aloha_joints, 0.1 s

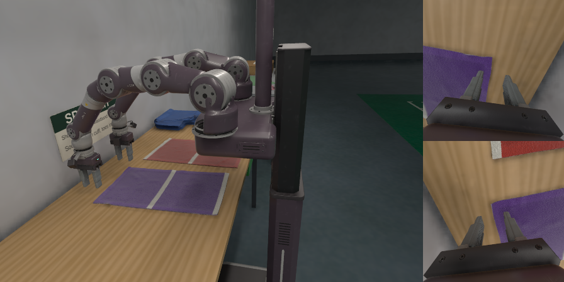R joints -7 75 9 53 0 42 -82, 583 -124 870, 1 0 -100, -100 0 -1, 45. L joints -8 77 7 53 0 43 -82, 585 117 872, 0 0 -100, 100 0 0, 45. Torso joints 830. Base. Camera -111 880 1401, 24 -89 -38, -97 -24 -5
[-0.138, 1.345, 0.116, 0.931, -0.001, 0.745, -1.429, 0.48, -0.127, 1.317, 0.164, 0.924, -0.007, 0.726, -1.438, 0.48, 0.830, 0.000, 0.000, 0.000]

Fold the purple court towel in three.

[-0.136, 1.341, 0.128, 0.945, -0.001, 0.724, -1.431, 0.48, -0.129, 1.319, 0.172, 0.930, -0.007, 0.710, -1.435, 0.48, 0.830, 0.000, 0.000, 0.000]
